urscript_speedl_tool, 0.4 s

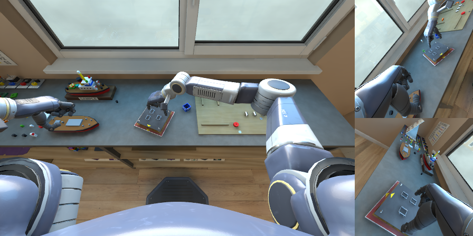R -105 530 384, -3 100 -3, -94 -2 35, 59, tips 17 -3 125, 15 99 125, 6 43 74, -10 40 66, -21 39 60. L -419 398 241, 1 100 0, -48 0 -88, 21, tips 17 -22 107, 17 -72 108, 6 -43 74, -10 -40 66, -21 -39 60. Base. Head 0 57. Camera 630, 0 84 54, 100 0 0

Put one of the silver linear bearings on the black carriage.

speedl(in_tool([0.000, 0.000, 0.000, 0.00, 0.00, 0.00]), a=5) # right
rq_move(74) # right
set_thumb([-0.003, 0.006, 0.001]) # right
set_index([0.000, -0.002, 0.001]) # right
set_middle([0.000, 0.000, 0.000]) # right
set_ring([0.000, 0.000, 0.000]) # right
set_little([0.000, 0.000, 0.000]) # right
speedl(in_tool([0.000, 0.000, 0.000, 0.00, 0.00, 0.00]), a=5) # left
rq_move(200) # left
set_thumb([0.000, 0.000, 0.000]) # left
set_index([0.000, 0.000, 0.000]) # left
set_middle([0.000, 0.000, 0.000]) # left
set_ring([0.000, 0.000, 0.000]) # left
set_little([0.000, 0.000, 0.000]) # left
set_base([0.000, 0.000, 0.000])
set_head([0.00, 0.00])
